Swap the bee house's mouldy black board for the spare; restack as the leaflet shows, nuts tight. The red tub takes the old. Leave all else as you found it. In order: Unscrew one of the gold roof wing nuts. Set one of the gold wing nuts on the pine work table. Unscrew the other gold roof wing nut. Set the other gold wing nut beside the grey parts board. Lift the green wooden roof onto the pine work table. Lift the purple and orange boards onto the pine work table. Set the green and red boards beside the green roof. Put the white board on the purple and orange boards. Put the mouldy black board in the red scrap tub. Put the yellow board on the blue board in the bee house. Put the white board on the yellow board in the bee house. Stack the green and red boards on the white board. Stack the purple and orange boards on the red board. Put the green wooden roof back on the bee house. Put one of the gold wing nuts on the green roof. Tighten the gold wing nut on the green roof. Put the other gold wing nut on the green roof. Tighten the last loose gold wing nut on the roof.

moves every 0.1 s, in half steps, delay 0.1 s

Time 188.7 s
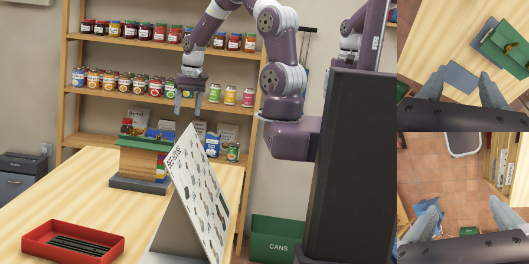C514 R627565687501600500400501501094e651471634 L503592691500600499408499461060e535485652

L535490530501454499500
L523492520501470499500
L512496508501486499500
hold
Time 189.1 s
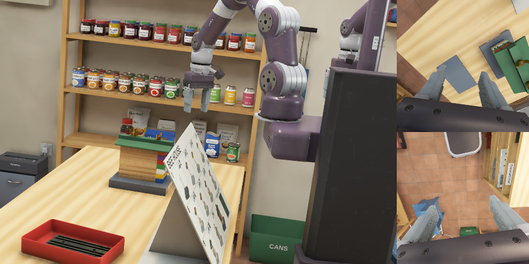C514 R627565687501600500400501501094e651471634 L508591696500600500420500440060e538485654

hold
hold
hold
L501498499
